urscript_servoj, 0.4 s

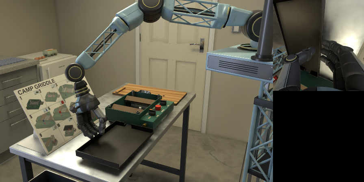R joints -38 76 34 65 -24 64 49, 434 654 60, -35 -13 -93, 88 31 -37, 16, tips 0 -22 175, 30 17 177, 0 17 177, -30 17 177. Torso joints 701. Base. Camera -452 1228 611, 70 -64 -33, -68 -74 -1
servoj([-0.6691, 1.3305, 0.5955, 1.1419, -0.4178, 1.1145, 0.8489])
rq_move(228)
set_thumb([0.000, -0.022, 0.175])
set_index([0.030, 0.017, 0.177])
set_middle([0.000, 0.017, 0.177])
set_ring([-0.030, 0.017, 0.177])
set_torso([0.701])
set_base([0.000, 0.000, 0.0000])

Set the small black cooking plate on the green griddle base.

servoj([-0.6787, 1.3552, 0.5826, 1.1274, -0.4230, 1.0941, 0.8454])
set_thumb([0.000, -0.023, 0.175])
set_index([0.030, 0.018, 0.177])
set_ring([-0.030, 0.018, 0.177])
set_base([0.000, 0.000, 0.0003])
